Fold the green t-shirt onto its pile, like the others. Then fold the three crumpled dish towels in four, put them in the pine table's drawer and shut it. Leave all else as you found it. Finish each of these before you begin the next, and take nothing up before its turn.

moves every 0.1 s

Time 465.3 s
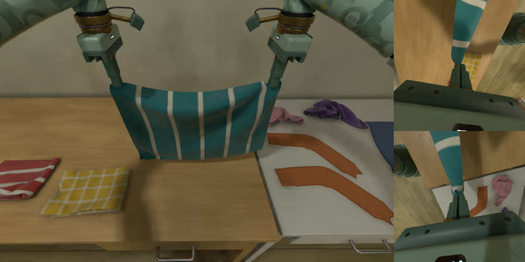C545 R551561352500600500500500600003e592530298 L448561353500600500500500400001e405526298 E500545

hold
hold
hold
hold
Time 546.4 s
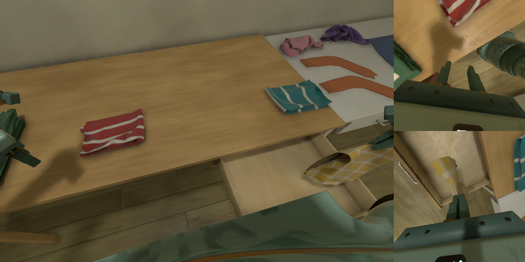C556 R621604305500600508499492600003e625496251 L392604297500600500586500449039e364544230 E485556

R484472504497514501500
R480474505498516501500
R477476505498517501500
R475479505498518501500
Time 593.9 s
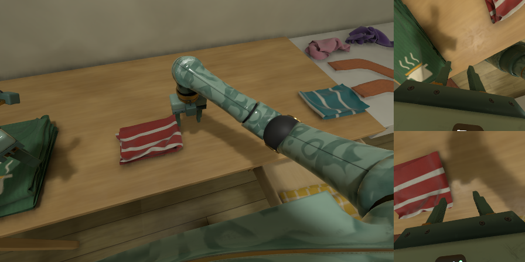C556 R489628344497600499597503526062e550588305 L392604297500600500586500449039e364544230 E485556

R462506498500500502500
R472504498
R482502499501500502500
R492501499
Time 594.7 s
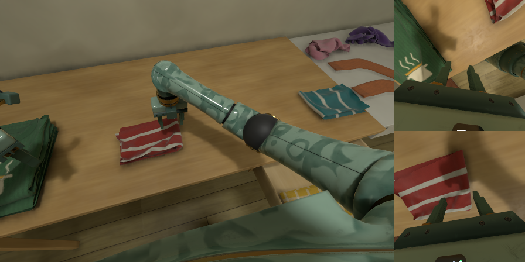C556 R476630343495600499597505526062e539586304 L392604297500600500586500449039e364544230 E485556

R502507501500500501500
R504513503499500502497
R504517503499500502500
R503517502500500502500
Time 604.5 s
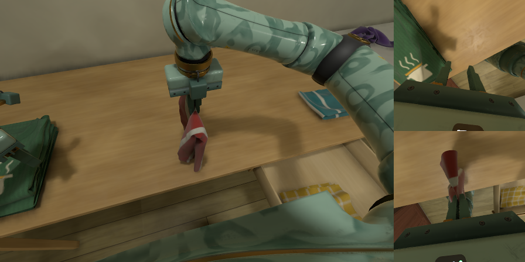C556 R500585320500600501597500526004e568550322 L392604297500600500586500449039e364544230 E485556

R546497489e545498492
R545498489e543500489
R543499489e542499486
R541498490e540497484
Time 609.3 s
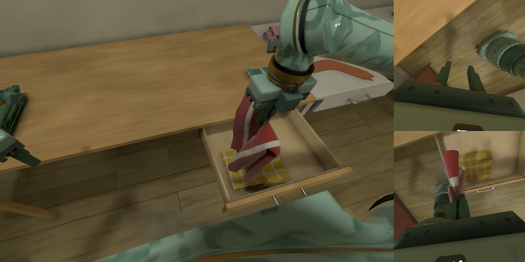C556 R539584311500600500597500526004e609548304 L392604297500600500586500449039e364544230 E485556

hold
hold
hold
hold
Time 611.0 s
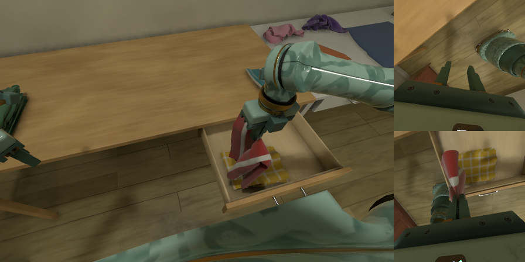C556 R540602311500600500597500526004e611559299 L392604297500600500586500449039e364544230 E485556

R506521501
R509521502
R514519503
R518516505500500501500
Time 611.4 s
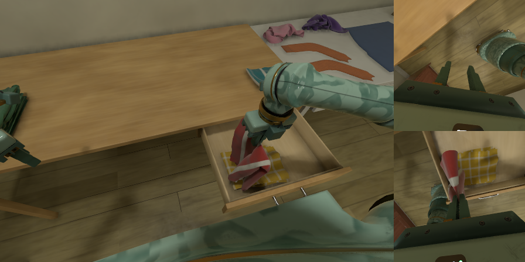C556 R544611312500600500597500526004e614563294 L392604297500600500586500449039e364544230 E485556

R522512506500500503500
R527509507499500504500
R531507508499500504500
R533507508499500505500
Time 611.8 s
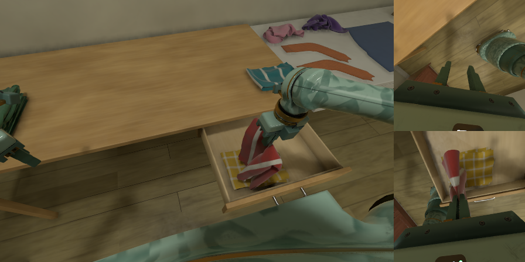C556 R555616315495600498597506525004e623558284 L392604297500600500586500449039e364544230 E485556

R534507509499500505500
R535507509499499506500
R534508509499499506500
R534510509499500506500
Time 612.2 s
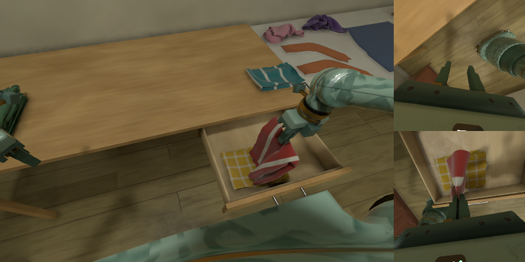C556 R569620318486599496596515526004e630546275 L392604297500600500586500449039e364544230 E485556

R534513509499500505500
R533515509499500505500
R532517508499500505500
R531519507499500505500
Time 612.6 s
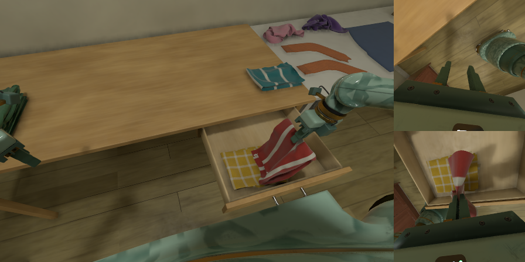C556 R583626322478597494594523525004e632540272 L392604297500600500586500449039e364544230 E485556

R529522507499500506500
R528524507498500506500
R527525507498500505500
R525525505499500505500
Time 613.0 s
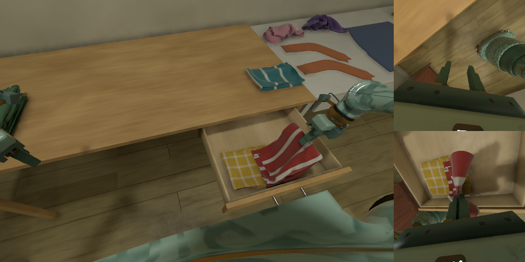C556 R595636326469595491592532524004e631544273 L392604297500600500586500449039e364544230 E485556

R515516503
R505505501
hold
hold
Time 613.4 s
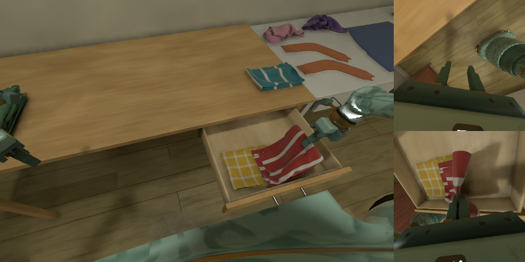C556 R599640326467594491591534524004e630547273 L392604297500600500586500449039e364544230 E485556

hold
hold
hold
hold
R510512502
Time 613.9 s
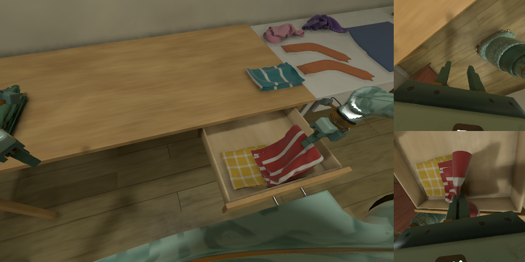C556 R599641327467594492591534524004e630547273 L392604297500600500586500449039e364544230 E485556

R520525505
R522530505
R521529505
R519528504500500498500
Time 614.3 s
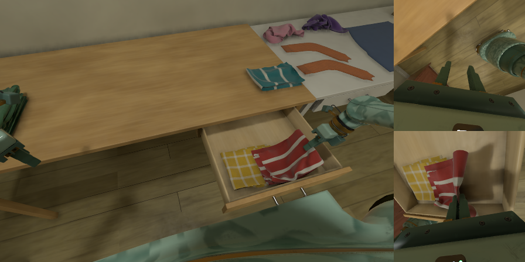C556 R608653329467594491591534524004e627557275 L392604297500600500586500449039e364544230 E485556

R518527504500500497500
R516526504501500496500
R515525503502500496500
R513522503502500495500
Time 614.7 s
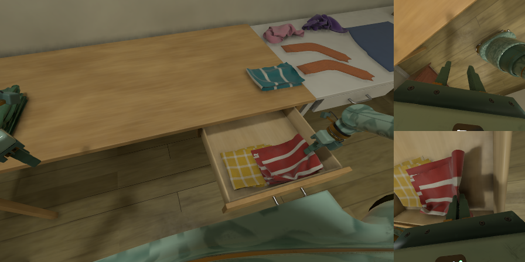C556 R615664330471595492592530525004e623566278 L392604297500600500586500449039e364544230 E485556

R511518502501500495500
R508515502501500495500
R506512502502500495500
R504507501
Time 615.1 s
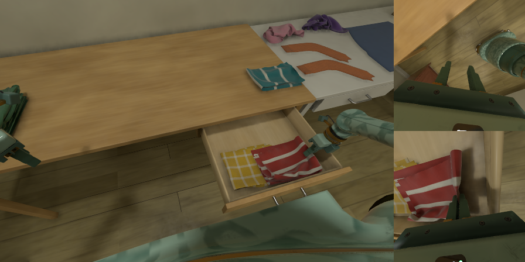C556 R618670331478597494594523525004e620571279 L392604297500600500586500449039e364544230 E485556

hold
R500500500500500499500
hold
hold
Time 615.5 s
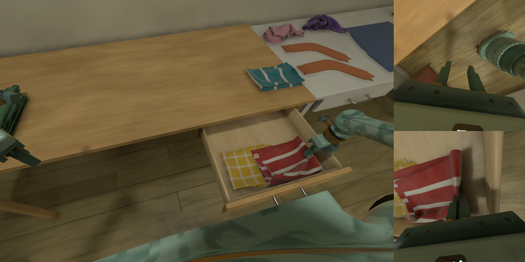C556 R618671332479597494594522525004e619572279 L392604297500600500586500449039e364544230 E485556

hold
R502499500501500498507
R503499501501500495515
R504499501502500494500
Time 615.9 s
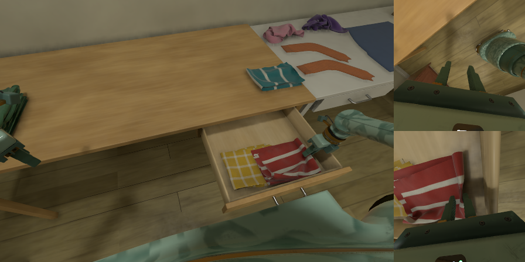C556 R619671332483598495595518526019e620571279 L392604297500600500586500449039e364544230 E485556

R504499501502500495505
R504499501501500495500
R503497501501500495503
R503492501501500496500
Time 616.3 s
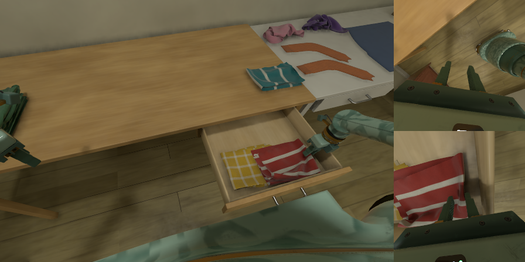C556 R620670332490599497596510526027e621569278 L392604297500600500586500449039e364544230 E485556

R504485500501500496500
R503476500501500497500
R502468500501500497504
R502465501501500497500
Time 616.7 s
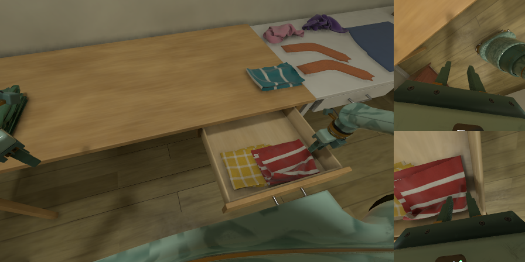C556 R622659332496600499597505526031e626560276 L392604297500600500586500449039e364544230 E485556

R501465501501500498503
R498466503500500499500
R495468506500500499506
R490469510500500499500
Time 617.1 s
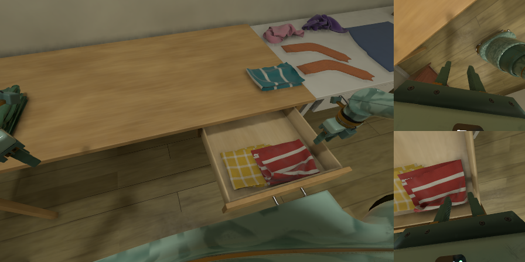C556 R621645334498600500597502526040e629550275 L392604297500600500586500449039e364544230 E485556

R485468514500500499507
R479468519500500499500
R476468522500500499508
R473468525
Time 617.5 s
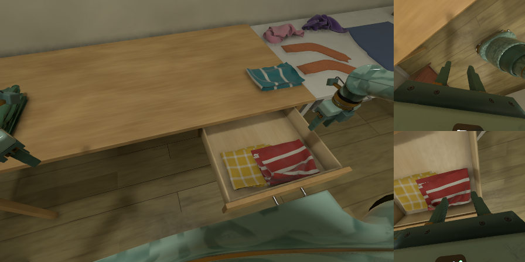C556 R613633341500600500597500526055e629549277 L392604297500600500586500449039e364544230 E485556

R473469525
R482480516
R493493506
hold
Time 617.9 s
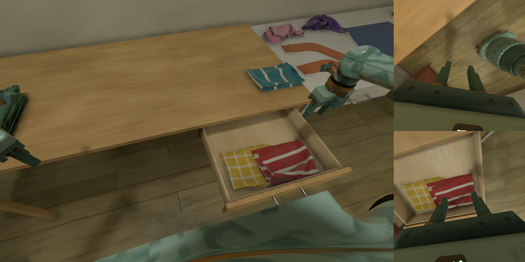C556 R605624348500600500597500526055e626552281 L392604297500600500586500449039e364544230 E485556

hold
hold
hold
R487512486500500500485
R475524472500500500470
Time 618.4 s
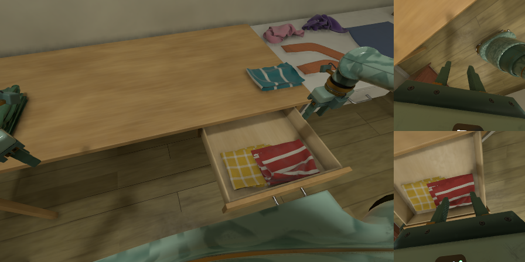C556 R603626346500600500597500526039e626552280 L392604297500600500586500449039e364544230 E485556

R470530466
R470530468500500500488
R472531470
R475531471500500500494
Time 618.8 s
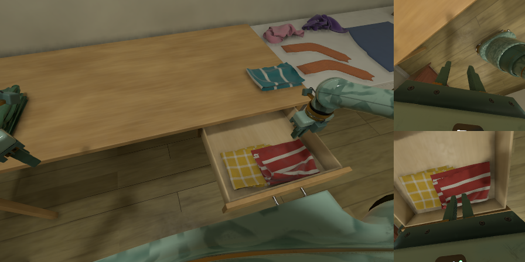C556 R591639333500600500597500526013e627554278 L392604297500600500586500449039e364544230 E485556

R478530473
R480530477500500501495
R485529480
R488529482
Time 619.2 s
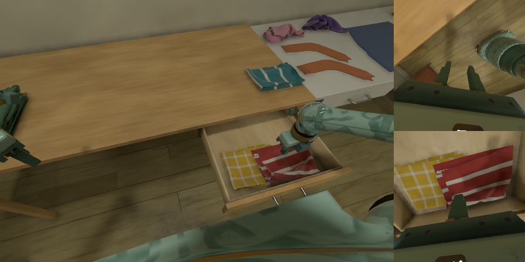C556 R583652323500600500597500526000e625561277 L392604297500600500586500449039e364544230 E485556

R492530485
R494531489
R496530491
R497526491
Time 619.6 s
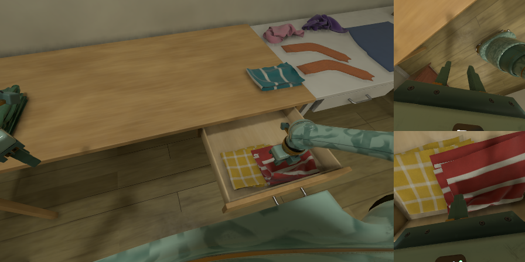C556 R580665318500600500597500526000e622569276 L392604297500600500586500449039e364544230 E485556

R500515489
R503505487
R505500484
R505499482
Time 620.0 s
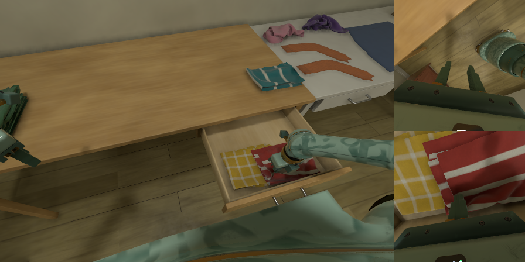C556 R580669312500600500597500526000e623569274 L392604297500600500586500449039e364544230 E485556

R505500481
R505501482
R504501483
R504501485
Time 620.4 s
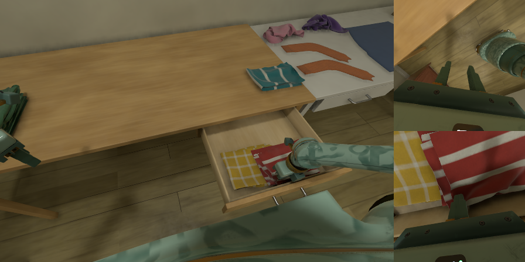C556 R582670305500600500597500526000e625566272 L392604297500600500586500449039e364544230 E485556

R503498491
R501492496
R500480500
R500470501
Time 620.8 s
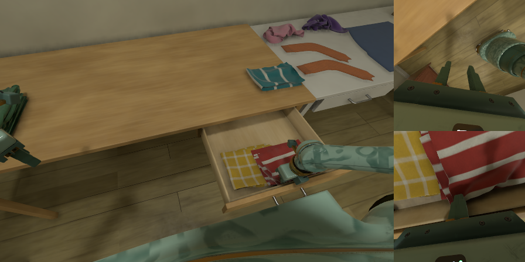C556 R583666302500600500597500526000e627562271 L392604297500600500586500449039e364544230 E485556

R499463502
R499461502
R499464505
R499468508500500500510
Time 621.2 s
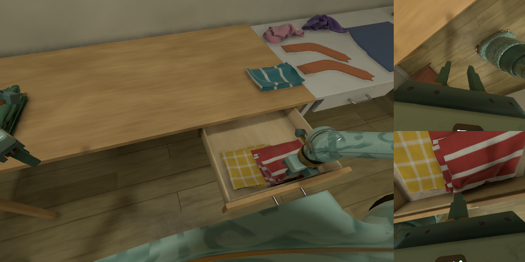C556 R583652303500600500597500526000e630551272 L392604297500600500586500449039e364544230 E485556

R500472514500500500507
R501473522500500500512
R503475530
R503476538499500500509
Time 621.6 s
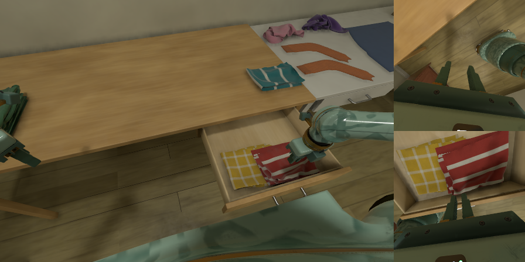C556 R583639312500600500597500526012e631546273 L392604297500600500586500449039e364544230 E485556

R503477544
R504479548500500500509
R504481549
R504483550500500500510e485519522
